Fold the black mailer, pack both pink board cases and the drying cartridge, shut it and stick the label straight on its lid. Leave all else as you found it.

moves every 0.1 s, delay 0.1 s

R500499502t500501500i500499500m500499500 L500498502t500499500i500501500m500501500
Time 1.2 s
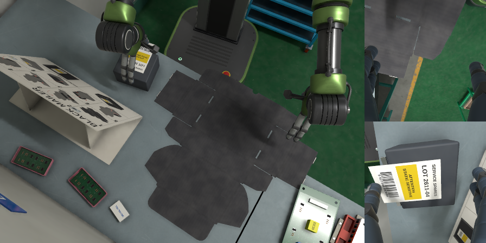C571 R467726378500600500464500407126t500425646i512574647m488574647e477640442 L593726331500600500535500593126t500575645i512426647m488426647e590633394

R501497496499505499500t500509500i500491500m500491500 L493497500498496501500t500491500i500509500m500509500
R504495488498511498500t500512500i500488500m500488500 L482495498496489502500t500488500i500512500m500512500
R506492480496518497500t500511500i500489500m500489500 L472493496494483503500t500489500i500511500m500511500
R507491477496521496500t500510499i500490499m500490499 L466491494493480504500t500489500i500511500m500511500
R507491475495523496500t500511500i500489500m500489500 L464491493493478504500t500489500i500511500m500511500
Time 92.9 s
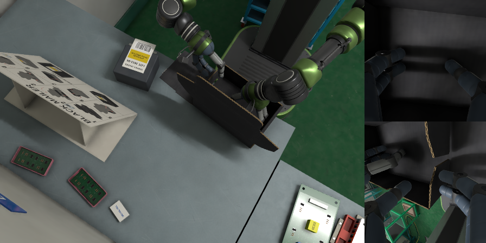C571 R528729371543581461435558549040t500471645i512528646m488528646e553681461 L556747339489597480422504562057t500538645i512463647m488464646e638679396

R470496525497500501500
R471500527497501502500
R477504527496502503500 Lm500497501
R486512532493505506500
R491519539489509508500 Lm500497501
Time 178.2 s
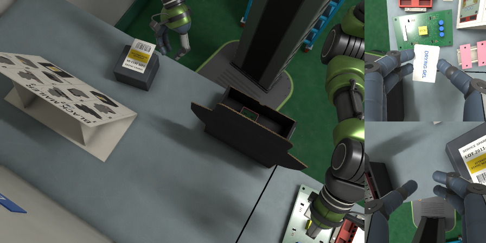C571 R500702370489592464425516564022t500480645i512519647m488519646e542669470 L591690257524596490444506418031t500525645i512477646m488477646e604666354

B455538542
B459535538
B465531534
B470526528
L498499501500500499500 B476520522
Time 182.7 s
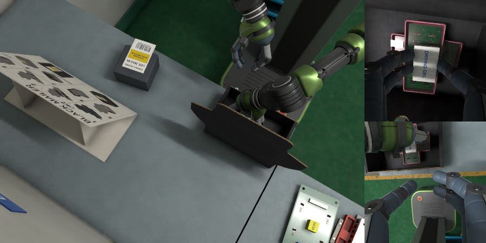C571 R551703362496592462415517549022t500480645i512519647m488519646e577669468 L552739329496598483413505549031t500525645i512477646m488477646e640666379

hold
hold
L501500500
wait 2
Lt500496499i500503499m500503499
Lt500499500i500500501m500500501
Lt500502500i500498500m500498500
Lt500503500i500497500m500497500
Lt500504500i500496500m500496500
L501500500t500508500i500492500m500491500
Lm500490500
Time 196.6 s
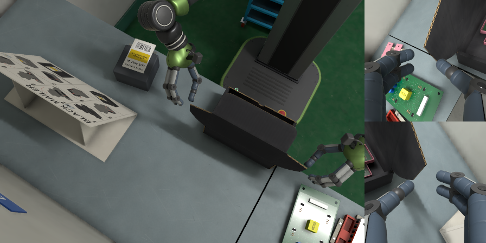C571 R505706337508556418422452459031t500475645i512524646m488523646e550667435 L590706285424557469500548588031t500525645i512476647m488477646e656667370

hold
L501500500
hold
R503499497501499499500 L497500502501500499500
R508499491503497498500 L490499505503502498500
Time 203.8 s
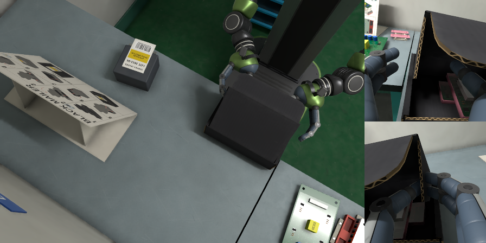C571 R539721346455512411412509546000t500493644i512506645m488507645e577669470 L583721320444512418417491556074t500546645i512455647m488454646e676669410

L501500501m500501500
hold
L502500502
L506499507
L514497516
L521495525499501499500
L523493530499502497500
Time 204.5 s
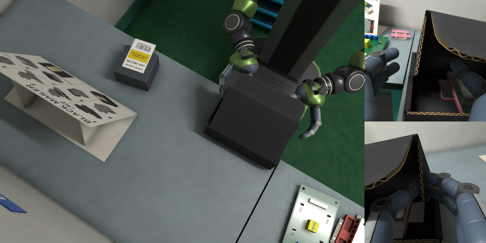C571 R539721346455512411412509546000t500493644i512506645m488507645e577669470 L585721322444512418417491556074t500546645i512455647m488455646e678668412

L521489533499505494500
L516483535500508490500
L512478537500511486500
L510474539500513483500
L510473540499514481500
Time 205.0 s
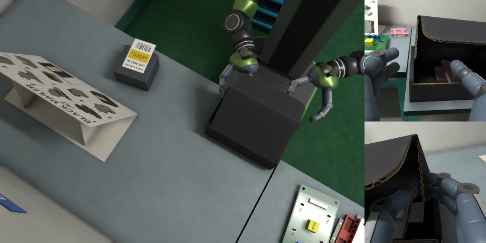C571 R539721346455512411412509546000t500493644i512506645m488507645e577669470 L592715337438519424423501563074t500546645i512455647m488455646e690661427

L510473540499515480500
L510474538499515480500
L509475536500514480500
L505478530500513480500
L500481521500510482500
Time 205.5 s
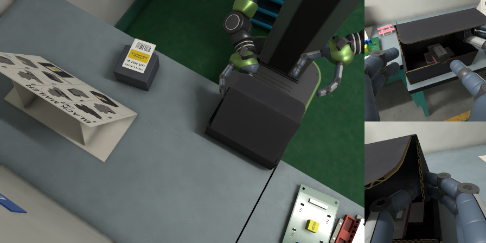C571 R539721346455512411412509546000t500493644i512506645m488507645e577669470 L595706352431534436438519576074t500546645i512455647m488455646e698655435

L493484509500509482500
L486487498500507482500
L479489487500506480500
L474491478500505478500
L470492473500505476500
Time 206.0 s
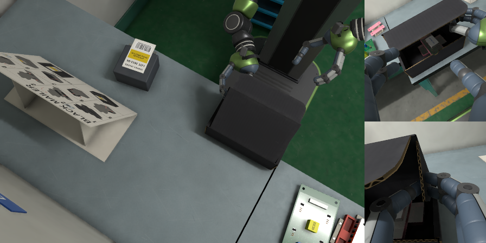C571 R539721346455512411412509546000t500493644i512506645m488507645e577669470 L592700356435552445456533584074t500546645i512455647m488455646e701657428

L469492471499504475500
L468492470499504475500
L468492470499504475500
L467491470500505476500
L467490471500505476500
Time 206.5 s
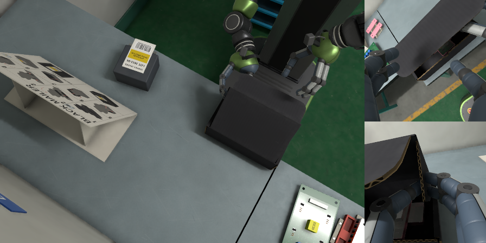C571 R539721346455512411412509546000t500493644i512506645m488507645e577669470 L580697344452571448475545586074t500546645i512455647m488455646e680669407

L471492475500504479500
L478497481500503484500
L486506487
R501499500 L493516491500501495500
L497518494
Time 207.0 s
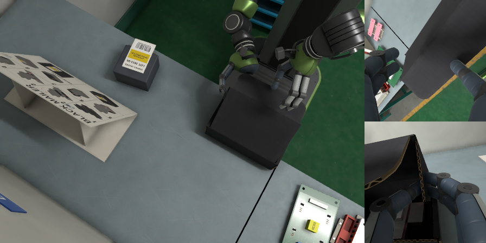C571 R539721346455512411412509546000t500493644i512506645m488507645e577669470 L569696335470581450492550586074t500546645i512455647m488455646e656671391

L499513496
L500507498
hold
hold
hold
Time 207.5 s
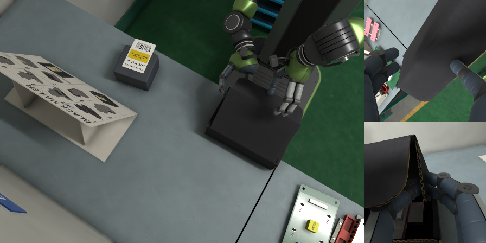C571 R539721346455512411412509546000t500493644i512506645m488508645e577669470 L568701333471582451493550587074t500546645i512455647m488455646e655670390

Rt500520488i500482490m500486494
R501499501t500507496i500494497m500495498
Rt500499500i500501500m500501500
R502499502t500498500i500502500m500502500
R502499502t500497500i500503500m500503500
R503499504t500496500i500503500m500503500
R507497514t500491500i500511500m500509500
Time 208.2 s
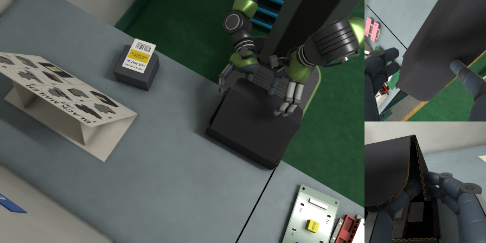C571 R539721347455512411412509546005t500489644i512510646m488512646e577669471 L568701333471582451493550587074t500546645i512455647m488455646e655670390

R511496525t500491501i500511500m500510500
R512496531501499499500i500508501m500507501 Lt500501500
R508498530502498497500t500496501m500503501
R500501524504496494500
R491505517507494492500
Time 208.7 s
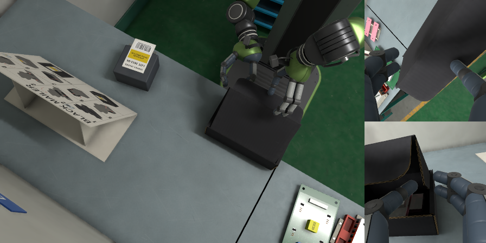C571 R542720357458515411411511544023t500480645i512520646m488520647e582666479 L568701333471582451493550587074t500546645i512455647m488455646e655670390

R483509512510493489500
R478513509512491486500
R475514509514490484500
R474515510515490483500
R474515510515490483500
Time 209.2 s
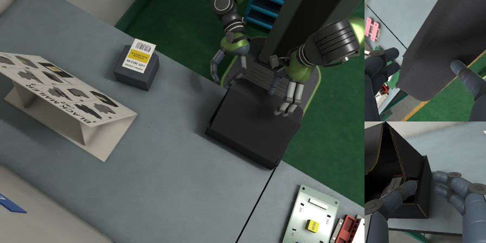C571 R534725361474535410409521535024t500479645i512520646m488520647e587668470 L568701333471582451493550587074t500546645i512455647m488455646e655670390

R474515510515490483500
R475514508515490484500
R476512505514491485500 Lt500500501
R478507498513492487500
R480503490512494488500
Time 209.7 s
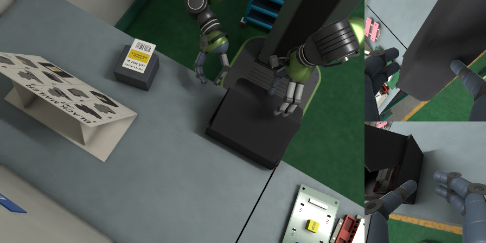C571 R525731363494554416411534529024t500479645i512520646m488520647e579670460 L568701333471582451493550587074t500546646i512455647m488455646e655670390

R482495475512495489500
R484488460513496490500
R484482447514497491500 Lt500500499
R484479439514498492500
R484477436514499492500
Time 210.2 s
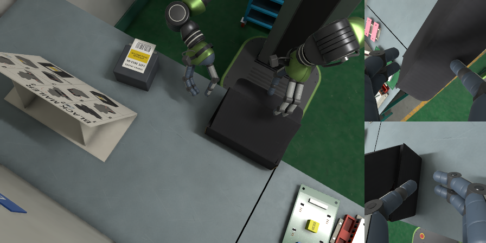C571 R517728347509570429415542531024t500479645i512520646m488520647e561670446 L568701333471582451493550587074t500546646i512455647m488455646e655670390

R485477437514499492500
R490481446512499494500
R497485456510499496500
R507490465509500499500
R517493468510500501500
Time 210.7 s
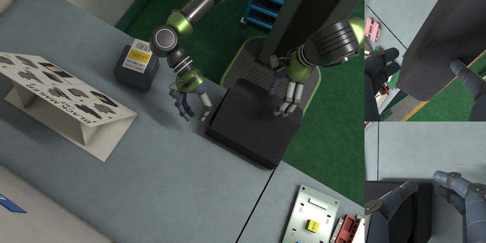C571 R514722328516579441418543537024t500479645i512520646m488520647e548666431 L568701333471582451493550587074t500546645i512455647m488455646e655670390

R531498468512500503500
R542500466514500505500
R551503464516500507500
R554502463516500508500
R556502462517500508500
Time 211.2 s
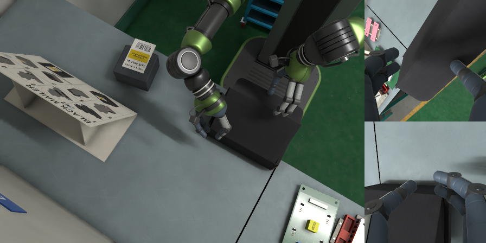C571 R528722314511590457416531544024t500479645i512520646m488520647e549663421 L568701333471582451493550586074t500546645i512455647m488455646e655670390

R554502463516500508500 Lt500501501
R543503471512500506500
R530506482508500504500
R516512494504500502500
R508519501
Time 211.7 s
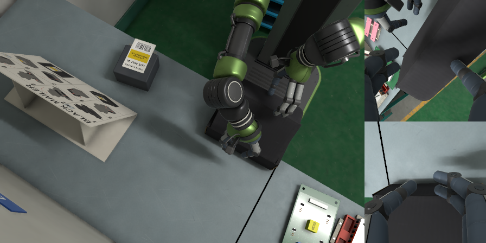C571 R545724302502597474413515548024t500479645i512520646m488520647e554658407 L568701333471582451493550587075t500547646i512455647m488455646e655670390

R504525505
R503526505
R502519504 Lt500500499
hold
R501503502
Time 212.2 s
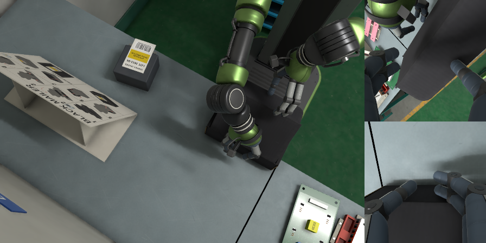C571 R547733304502597475413514548024t500479645i512520646m488520647e555657405 L568701333471582451493550587074t500546646i512455647m488455646e655670390

hold
hold
hold
L502508500
L504516499500499500500
L505523498
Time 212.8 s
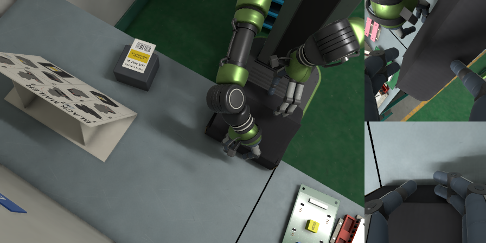C571 R547734304502597475413514548024t500479645i512520646m488520647e555657405 L568701333471582451493550587074t500546645i512455647m488455646e656670390

L505524498
L503524498501499499500t500500501
L501523498502500499500
L500522498502500498500
L499521498502500498500t500499500
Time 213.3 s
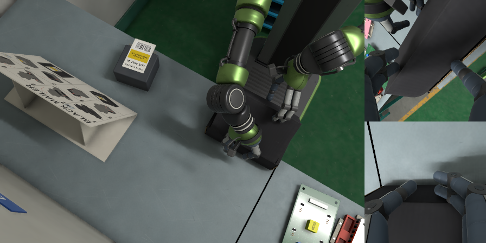C571 R547733304502597475413514548024t500479645i512520646m488520647e555657405 L570711332472583452493548587075t500547646i512455647m488455646e657671391

L498521498503500498500
L498521498
L499522499502500499500t500499500
L500521500502500499500
L502519502503500499500
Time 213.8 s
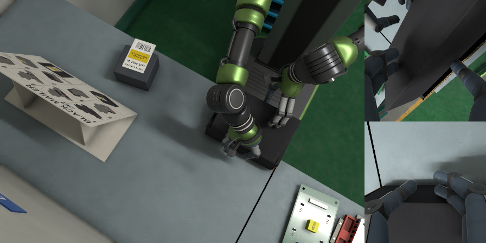C571 R547733304502597475413514548024t500479645i512520646m488520647e555657405 L569719331474585455494545589075t500547646i512455647m488454646e655670390

L503516504503499498500m500503501
L502511503503499499500t500498500
L501506502t500496500i500502500
Lt500493500i500505500m500506500
L500501500501500500500
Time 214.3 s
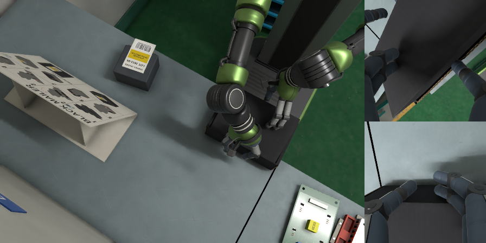C571 R547733304502597475413514548024t500479645i512520646m488520647e555657405 L570725332476587457495543590077t500548646i512455647m488452646e655670390

hold
Lt500495500
L501500500502500499500
L501500501507500496500
L501500503513500493500t500497500i500499500m500505501
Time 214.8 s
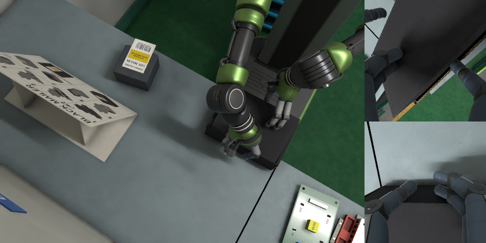C571 R547733304502597475413514548024t500479645i512520646m488520647e555657405 L570725332476588458495542591073t500546646i512460647m488452646e655670389

L502504504516500491500t500499500i500498500m500504501
L502508505516500491500
L503513506513500493500t500501500i500498500m500503500
L503515505510500495500t500502500i500497500m500504500
L503516505507500497500i500497500m500506500
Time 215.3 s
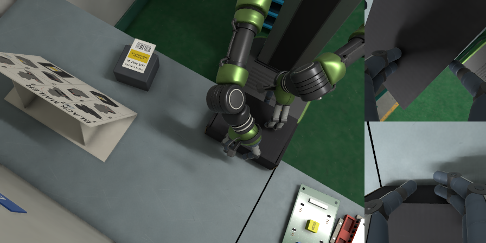C571 R547734304502597475413514548024t500479645i512520646m488520647e555657405 L571727334486596474499526597072t500544646i512458647m488451646e648669384

L503515505505500498500m500507500
L503511504m500508500
hold
Lm500508501
hold
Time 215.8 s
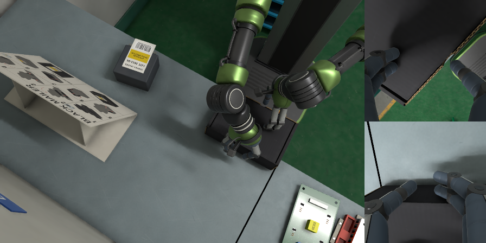C571 R547733304502597475413514548024t500479645i512520646m488520647e555657405 L571732335489597480500521598075t500546646i512456647m488452646e646668382

Lm500509501
Lt500499500i500501500m500508501
R501489497 Lt500491500i500509500m500512501
R502474493 Lt500488500i500512500m500514501
R501466493500499501500 Lt500488500i500512500m500513501
R499470498500498502500 Lt500488500i500512500
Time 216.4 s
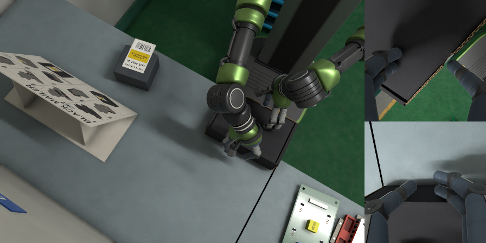C571 R547731303502597475413514548024t500479645i512520646m488520647e555657405 L571732335489597479500521598066t500539646i512460647m488452646e646668382

R493477509498495505500 L501496502503499500500t500501500i500512500m500512500
R485484522497492508500 L501485502504498501500i500512500
R477486535495489511500 L499478498506495502500i500513500m500512500
R472486544494487514500 L497477493508491503500i500512500m500512500
R469485549493486516500 L497482490511486504500i500506500m500512500
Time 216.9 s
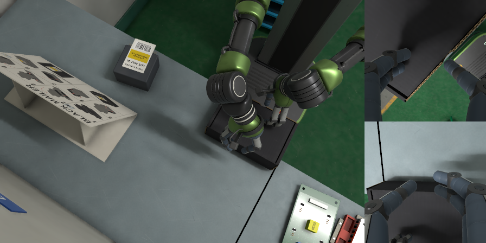C571 R543721307497596472409509541024t500479645i512520646m488520647e556660412 L571729335489598482498518598051t500537646i512473647m488464647e646668382

R468485551493485517500 L496486487513483505500i500506500m500512500
R467485551494484518500 L497488486514482506500t500499500i500502500m500504500
R467485551494484518500 L496488485514481506500t500484496i500512496m500508497
R467485551494484518500 L496489486515481506500t500496500i500501500m500504500
R467485551493485518500 L496489486515481506500t500491500m500504500
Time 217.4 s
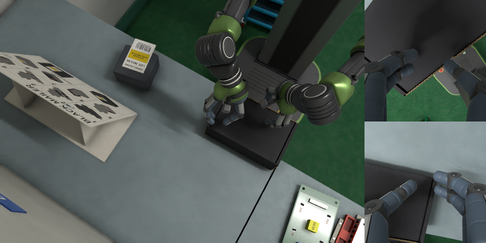C571 R529715326482590460403490521024t500479645i512520646m488520647e559668430 L570723330484599496475500597036t500534645i512483646m488477646e644667376

R467485551493485518500 L497489486515481506500t500491501m500502501
R466485551493485518500 L497488486514481506500t500488497i500508497m500507498
R467485551494484517500 L497489487514481506500t500498500i500499500m500501500
R467485551494484517500 L497489487514481506500t500498500i500501500m500501500
R467485550494484517500 L497489486515481506500t500489497i500507498m500508498
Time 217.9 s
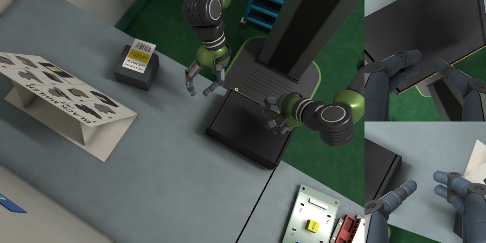C571 R513708349471578445406465500024t500479645i512520646m488520647e566671448 L568718324475596512449476583019t500521644i512486646m488484645e644666371

R467485551493485518500 L497489486515482506500t500498501i500497501m500499501
R467485550493485518500 L497489486515481506500t500496499i500502499m500503499
R467486549493485518500 L497489487515481506500t500505503i500494502m500495502
R470490545494486517500 L497489487514481506500i500496501
R475496540495488516500 L497489487514481506500t500503501
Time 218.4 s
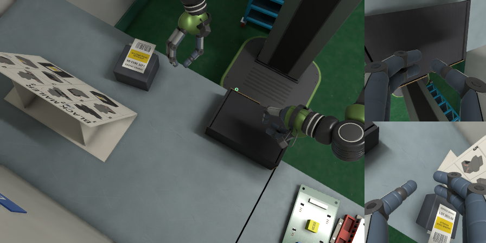C571 R501703366467566432418445486024t500479645i512520646m488520647e571671455 L566714319463590523434458562013t500516644i512486646m488486645e645665368

R479504537495489516500 L498492490512485505500
R481513536494489516500 L499495494m500499500
R481521536493489518500
R482527536493488519500
R483530536493488520500
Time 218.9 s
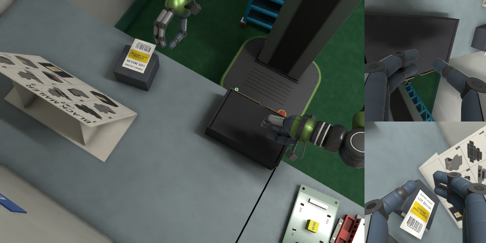C571 R491705381467551421435427479024t500479645i512520646m488520647e577671456 L565711316454584528428446543019t500519645i512482647m488482647e647665367

R482530536493488520500
R482530536493488520500
R482530536493488520500
R482531536493488520500
R482531537493489520500
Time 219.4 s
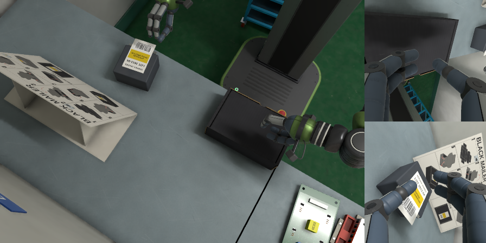C571 R483718397470531410464409480024t500479645i512520646m488520647e577671453 L565711315453584528428446542020t500519645i512482647m488482647e647665367

R482531537493489520500
R482530536493489521500
R485524529494491517500
R492514519497494511500
R497506509
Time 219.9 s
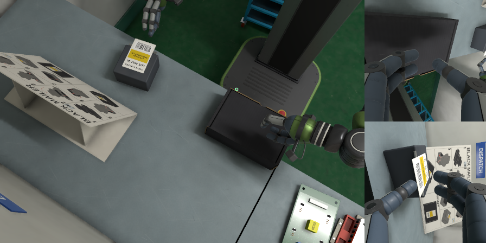C571 R476728409477516404490401486024t500479645i512520646m488520647e567671453 L564711316453584528428446542020t500519645i512482647m488482647e647665367

hold
hold
R501499500500500500500
hold
hold
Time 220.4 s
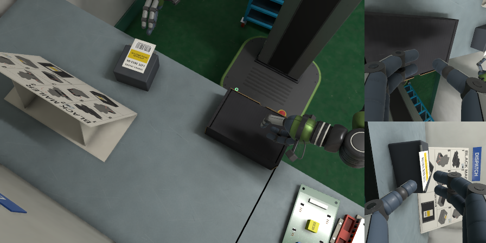C571 R475730411479514403495401487024t500479645i512520646m488520647e564671453 L565711316453584528428446542020t500519645i512482647m488482647e647665367

R498505493
R496510486
R495510480
R495506479
R496502478
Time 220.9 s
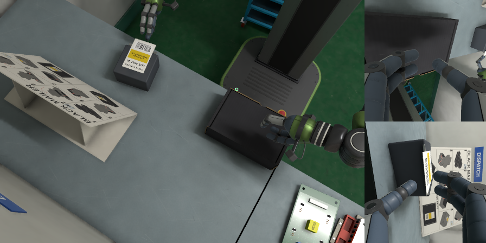C571 R473733407479514403495401487024t500479645i512520646m488520647e562671453 L564711316453584528427446543020t500519645i512482647m488482647e647665367

R496500479
R497499485
R499499492
hold
hold
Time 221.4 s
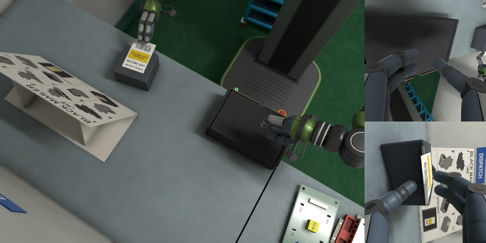C571 R472733400479514403495401487024t500479645i512520646m488520647e561671453 L564711316453584528428446543020t500519645i512482647m488482647e647665367

hold
R501499500t500503500i500496500m500496500
Rt500504500m500495500
R501499499t500504500i500495500m500495500
Rt500504500i500495500m500495500
R500499499t500504500i500495500m500495500
R500499499t500504500i500495500m500495500
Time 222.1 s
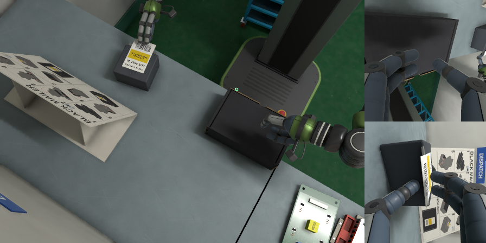C571 R472733400479514403495401487014t500483645i512515646m488515647e561671453 L564711316453584528428446542020t500519645i512482647m488482647e647665367

R500499499t500504500i500495500m500495500
R501499499t500504500i500495500m500495500
R501499498t500504500i500495500m500495500
Rt500504500i500495500m500495500
R501499500t500504500i500496500m500496500
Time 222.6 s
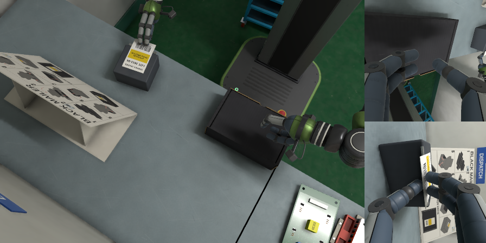C571 R472733399479514403495401487001t500489645i512508647m488508647e560671453 L564711316453584528428446543020t500519645i512482647m488482647e647665367

R502498503t500499500i500499500m500499499
R503497505t500511494i500491495m500491495
R503495507t500522487i500483490m500482490
R504491510t500529480i500477486m500476486
R505488513t500527482m500477487
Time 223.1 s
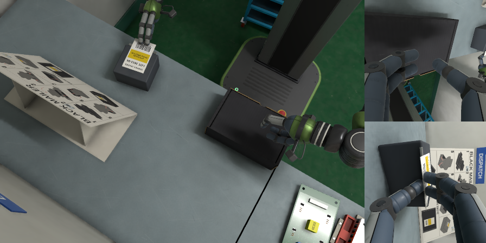C571 R472732399479514403495401487000t500492644i512505646m488505646e561671453 L564711315453584528427446542020t500519645i512482647m488482647e647665367

R506481515
R505476513t500525484
R504470509
R503466505
R502460502
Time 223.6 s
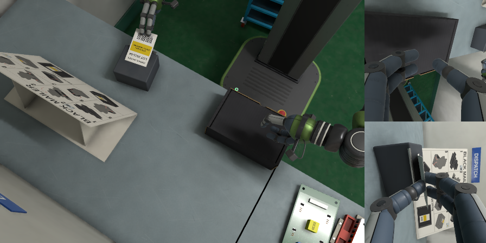C571 R474725405479514403495401487000t500494643i512505646m488505646e566671453 L565711316453584528428446543020t500519645i512482647m488482647e647665367

R501456501
R501465501
hold
hold
hold
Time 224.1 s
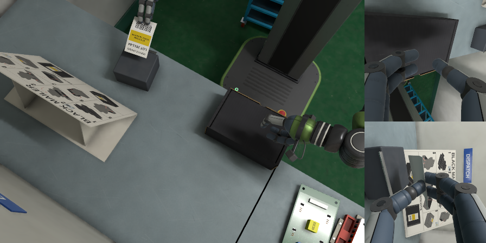C571 R474711405479514403495401486000t500494643i512505646m488505646e570671453 L565711316453584528428446543020t500519645i512482647m488482647e647665367

hold
hold
R511492482502501499500
R521484464505501498500
R530477449507502497500
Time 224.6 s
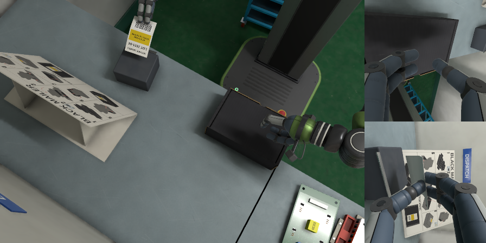C571 R474710404479514403495401486000t500494643i512505646m488505646e570671453 L564711316453584528427446542020t500519645i512482647m488482647e647665367

R533475445508502497500t500524485i500477486m500476486
R533475444508502498500
R533476446507502498500
R531481453506502498500
R531487461
